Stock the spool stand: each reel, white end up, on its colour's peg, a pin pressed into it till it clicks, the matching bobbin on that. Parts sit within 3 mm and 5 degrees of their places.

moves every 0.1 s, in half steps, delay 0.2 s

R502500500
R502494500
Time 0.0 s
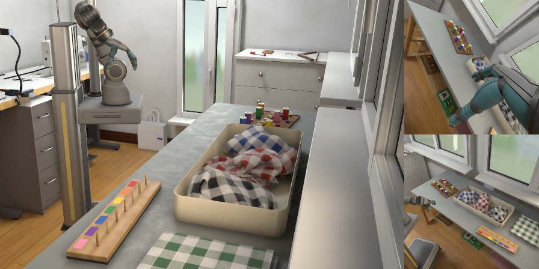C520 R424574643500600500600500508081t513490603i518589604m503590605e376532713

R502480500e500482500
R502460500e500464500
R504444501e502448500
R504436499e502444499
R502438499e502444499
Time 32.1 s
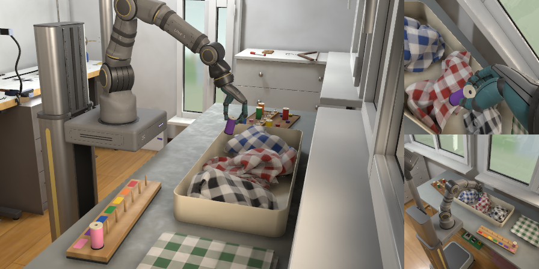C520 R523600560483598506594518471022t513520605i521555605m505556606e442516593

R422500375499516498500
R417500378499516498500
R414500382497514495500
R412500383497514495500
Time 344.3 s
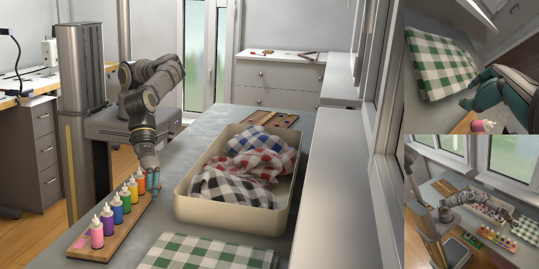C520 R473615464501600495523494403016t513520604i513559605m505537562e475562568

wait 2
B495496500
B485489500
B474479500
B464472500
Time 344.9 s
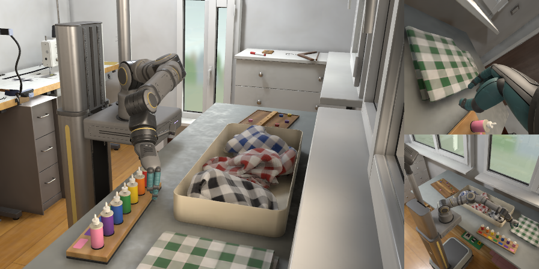C520 R472615463501600494523494403016t513520604i513559605m505537562e473562567

B456465500
B450461500
B447458500
B447458501
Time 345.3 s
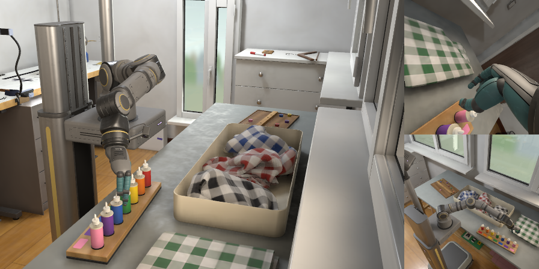C520 R451615455501600494523494403016t513520604i513559605m505537562e453562560

B448459501
B452462500
B459468500
B468474500
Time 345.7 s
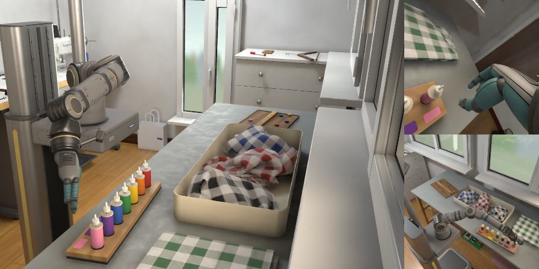C520 R426615446501600495523494403016t513520604i513559605m505537562e428562550

B477482500
B488491500
hold
hold
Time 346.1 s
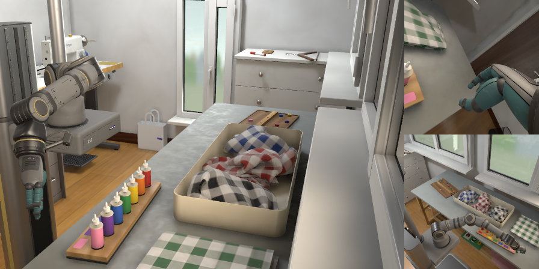C520 R414615441502600495523494403016t513520604i513559605m505537562e416562546

hold
hold
hold
hold
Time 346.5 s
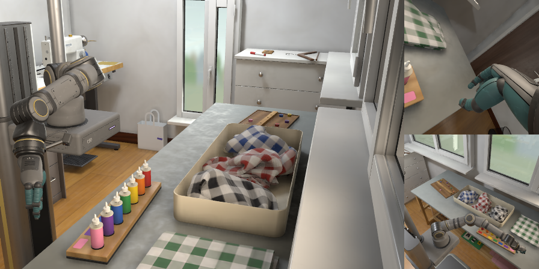C520 R415615441501600495523494403016t513520604i513559605m505537562e416562546

hold
Rt507503501i500506500m500500502
Rt527515497i500520499m499501516
Rt541532486i503541491m498530540
Rt537547471i507548482m498575533
Rt514552463i507538481m499589506
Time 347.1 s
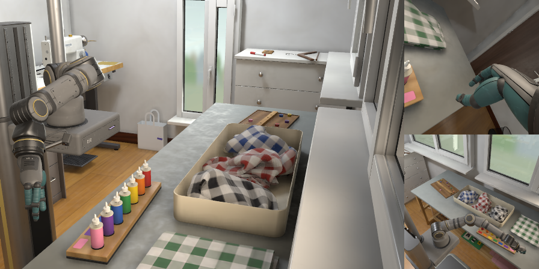C520 R415615441501600495523494403015t538531602i513579604m504539581e416562546

Rt493542468i507523483
Rt491522483
Rt490509494i503505495m501508493
Rt495503499m500503497
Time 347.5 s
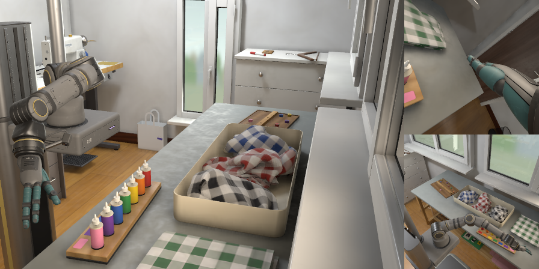C520 R415615441501600495523494403025t552584564i521618584m503626589e416562546

R521500507498490500500
R551500519497478497500m500501499
R580504528493464496500
R597510534493456496500
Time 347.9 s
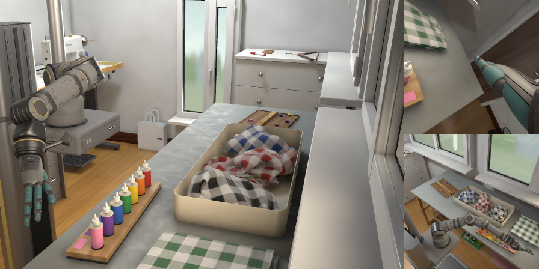C520 R417615442502600494527494404025t547587563i523620582m503629586e417562546

R602518538491452496500
R602528538491452496500e521502514
R593544533491452494500m500499500
R581562529493452494500
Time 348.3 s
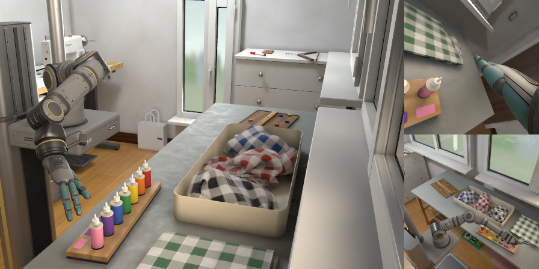C520 R433618448506599490550488414025t547587563i523620582m504629586e421559550

R561572521493458496500
R538572514495468497500m500501499
R520556509497480497500
hold
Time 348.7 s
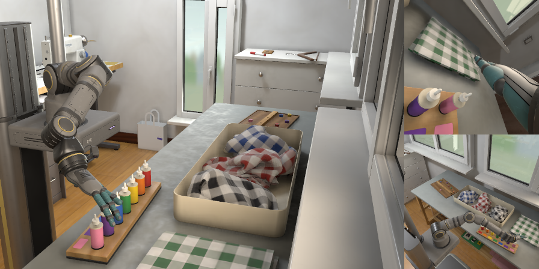C520 R445628452511599488569484430025t547587563i523620582m503628586e421564549

hold
R500502500
hold
hold
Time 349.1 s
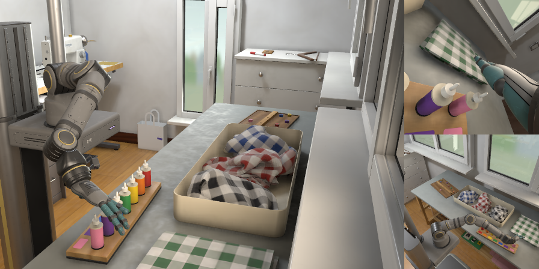C520 R446633452513598488572483433025t547587563i523620582m503629585e420566547

R496518491
R494534484
R494546482
R497544487
R500534494
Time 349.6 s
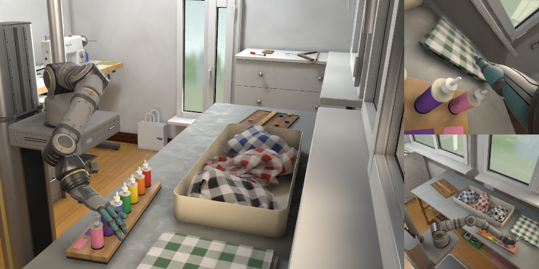C520 R445637450512599488572483433025t547587563i523620582m503629585e418570545

R499526498
R499514504
R500508508
R501506511
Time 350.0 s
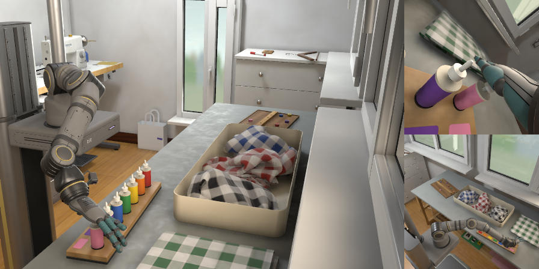C520 R445641449513598488572483433025t547587563i523620582m503629585e416573544

hold
R501514504
R500522500
R500530500
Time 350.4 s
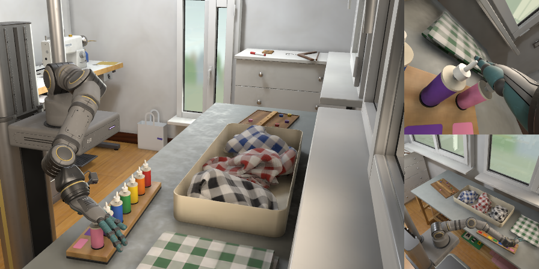C520 R445642450513598488572482433025t547587563i523620582m503629585e417572545

R500534500
R500534500
hold
hold
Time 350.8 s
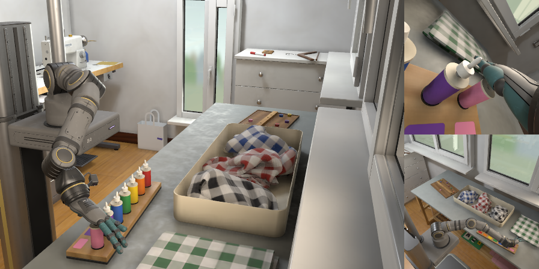C520 R445644450513598488572482433025t547587563i523620582m503629585e417574544

hold
R506506493
R511490488
R516470484
R517454488e503490505
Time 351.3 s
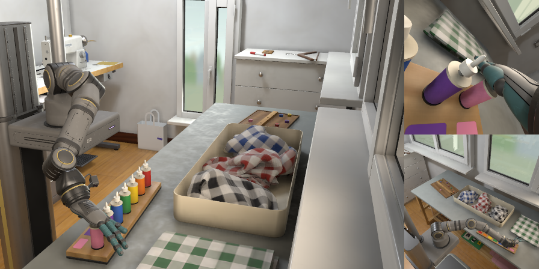C520 R445643450512599488572483433025t547587563i523620582m503629585e416574544

R513440514500490500500
R509444548500480500500
R506468582500468500500
R504498598500466500500
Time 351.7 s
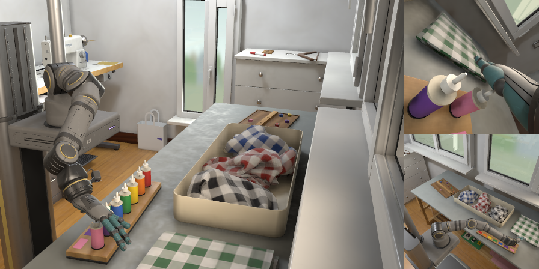C520 R448637450513599488573483434025t547587563i523620582m503629585e418570545

R504530581500472500500
R504548549
R501546519
R499536506
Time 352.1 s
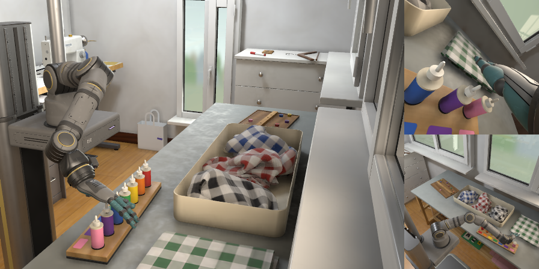C520 R448636463515598490583482448025t547587563i523620582m503629585e423564550

R499518504
R501510504e506512501
R501514502
R502522500
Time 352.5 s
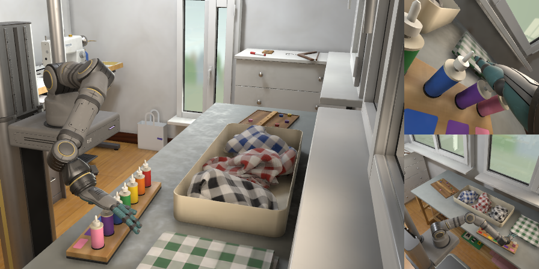C520 R448641464515598490584482449025t547587563i523620582m503629585e423565550

R500528498
R500534498
hold
R500524500
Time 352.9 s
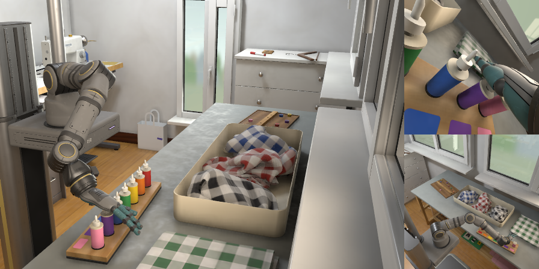C520 R448643465515598490584482449025t547587563i523620582m503629585e423568550

R500524500
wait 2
R507506496
R515490491
R520470486
